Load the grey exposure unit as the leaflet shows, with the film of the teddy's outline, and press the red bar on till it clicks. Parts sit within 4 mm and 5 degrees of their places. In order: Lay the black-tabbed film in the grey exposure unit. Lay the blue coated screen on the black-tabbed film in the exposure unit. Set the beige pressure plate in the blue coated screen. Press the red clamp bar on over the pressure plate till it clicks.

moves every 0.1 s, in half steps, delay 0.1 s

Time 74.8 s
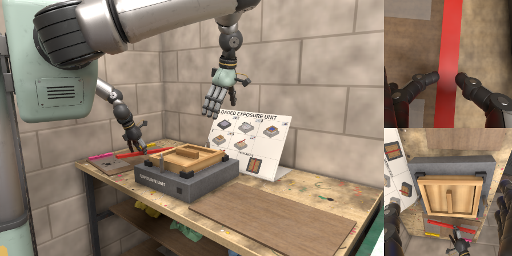C512 R526534492491596526435514426126t500424645i523574647m500574647r477574647e524459399 L435599579532591527565500424019t500518644i523411640m500482646r477422645e350489570

L534418455504494493500
L542420449506492494500
L554428442505492496500
L563444436502494497500e601494531
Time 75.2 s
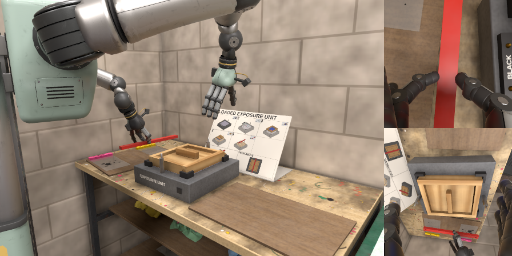C512 R526534491491596526435514426126t500424645i523574647m500574647r477574647e524459399 L443582570535588532568500427019t500518644i523411640m500482646r477422645e352487571

L570458431501494498500e633492530
L574468429502492501500
L577478421500492500500
L577480421500494500500e677468490
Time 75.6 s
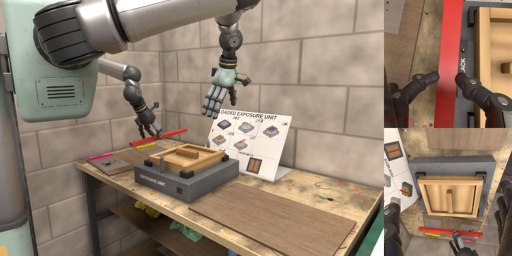C512 R526534492491596526435514426126t500424645i523574647m500574647r477574647e524459399 L458574556534588534572499431019t500518644i523411640m500482646r477422645e377486577

L576480422500494500500e680438470
L575482424502494501500e670430449
L573488426500494500500e652430433
L570498431e627442427
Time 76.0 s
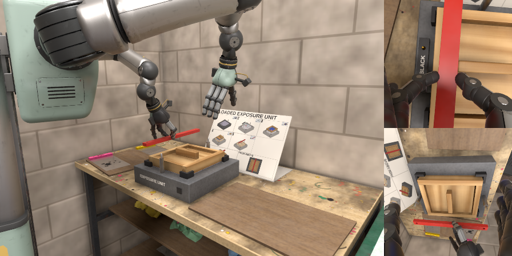C512 R527534491491596526435514426126t500424645i523574647m500574647r477574647e524459399 L475571540533587536575500434019t500518644i523411640m500482646r477422645e414476571

L562504440e601472431
L542508456
L524506473
L511502486
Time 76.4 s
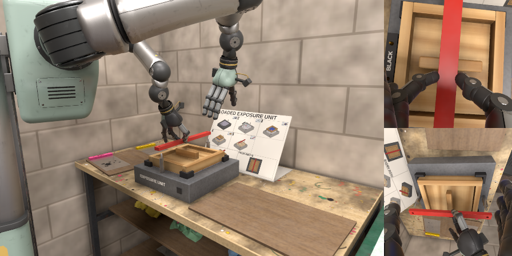C512 R527534491491596526435514426126t500424645i523574647m500574647r477574647e524459399 L487572529532587537576500435019t500518644i523411640m500482646r477422645e436468557

L504498493500500500500
hold
hold
L498500499
L498504499502500501500
